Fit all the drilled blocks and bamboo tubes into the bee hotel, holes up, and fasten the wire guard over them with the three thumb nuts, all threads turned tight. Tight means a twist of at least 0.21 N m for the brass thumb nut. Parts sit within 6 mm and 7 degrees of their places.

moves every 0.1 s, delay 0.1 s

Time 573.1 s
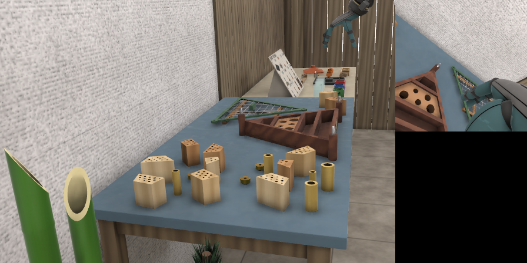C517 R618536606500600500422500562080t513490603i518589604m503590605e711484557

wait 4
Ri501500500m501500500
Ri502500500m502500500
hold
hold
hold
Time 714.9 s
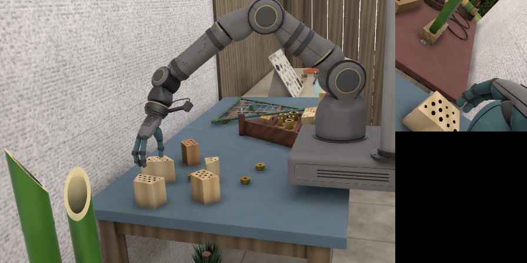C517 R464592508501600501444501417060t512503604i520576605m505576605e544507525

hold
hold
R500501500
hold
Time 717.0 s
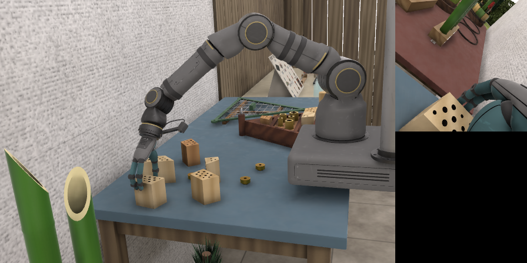C517 R462604503500600501450500413060t512503604i520576605m505576605e538515525

Rt500505500i500496500m500497500
Rt500507500i500494500m500495500
hold
Rt500506500i500494500m500495500
Rt500505500i500495500m500495500
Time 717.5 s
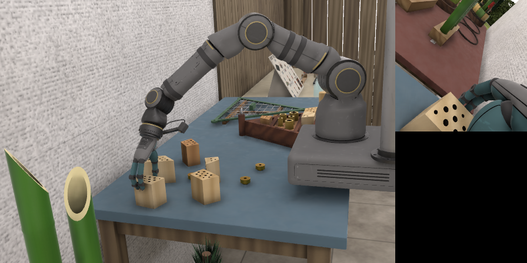C517 R462604503500600501450500413050t512508604i520571605m505572605e538515525

Rt500504500i500495500m500495500
Rt500499500i500501500m500495500
Rt501505500i500498500m500498499
Rt501514499i499494500m500495499
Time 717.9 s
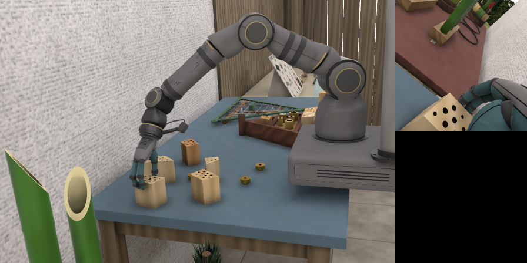C517 R462604503500600501450500413045t512510604i520568605m505567606e538515525

Rt502523496i499489499m500492498
R500497500t501522496m500490498
R500487500t501522495i499487498m500488497
R500473500
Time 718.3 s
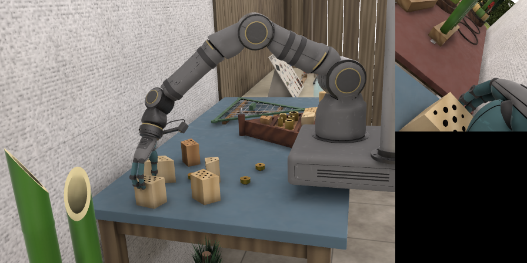C517 R462604503500600501450501413042t513513604i520567605m505568605e538515525

R500453501
R500435502500501500500t502522495
R501422505500510500500
R503417511500521500500
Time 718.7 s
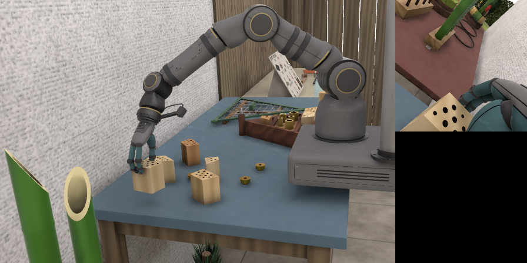C517 R462590503500600501449500414041t512513604i520567605m505567605e542510524

R510422523500536500500
R518431537500548500500
R528445551499555500500
R536457560499559500500
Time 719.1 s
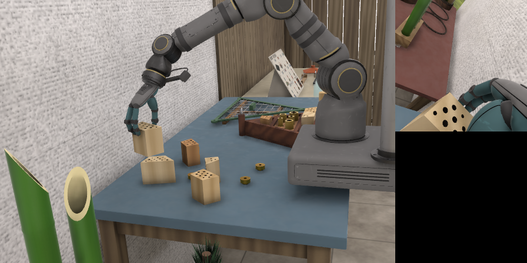C517 R465567510500600501422501438041t512513604i520567605m505567605e555497522

R541469565499560500500
R545477567499560500500
R547484566500559500500
R548489564500558500500
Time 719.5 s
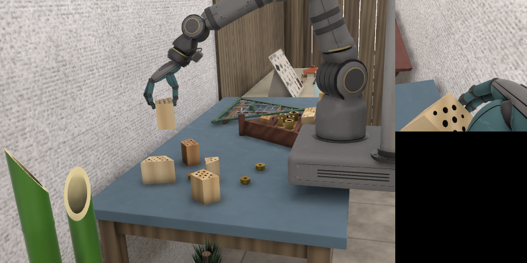C517 R477557529501600500400501496041t512513604i520567605m505567605e574487522

R550492562500559500500
R552494562501559501500
R556496561502560500500
R559497559502561500500e528500515
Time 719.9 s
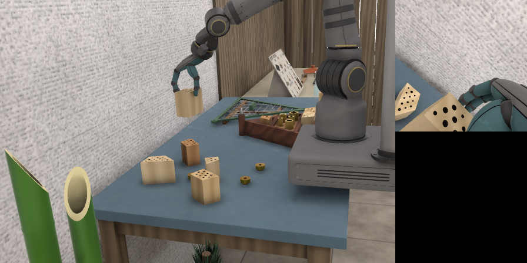C517 R493555547501600498416502554041t512513604i520567605m505567605e589484528

R563498557502561500500e524501512
R566498554502561500500e521501509
R570499551502561499500e518502506
R573499548501561499500
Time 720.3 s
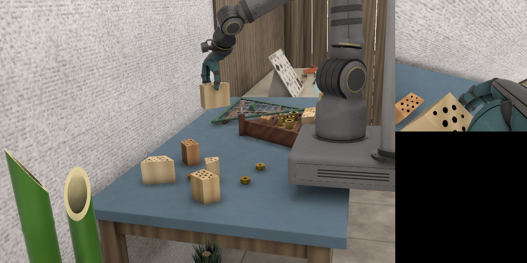C517 R512555564499600498465501594041t512513604i520567605m505567605e598484532

R577499544501561498500
R579499541501560498500
R581499537501559498500
R582500534500558498500
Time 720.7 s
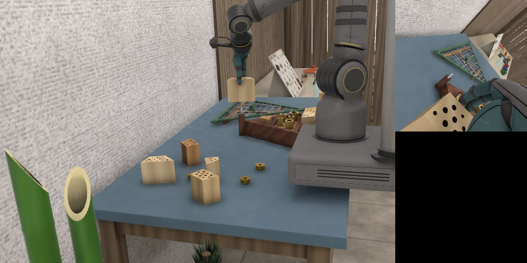C517 R538555579498600499534501594041t512513604i520567605m505567605e604485533

R583501531500557498500
R584503529500556498500e509501497
R585505527500556498500e506501497
R585507525500555498500e502500497
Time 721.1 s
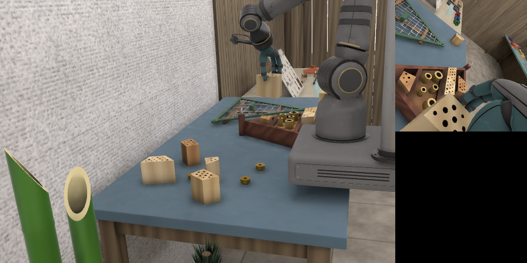C517 R560555587498600500577501564041t512513604i520567605m505567605e607485532

R585511524500554498500e493498497
R584515522499554498500e481496498
R580525519499554498500
R574535516499553498500
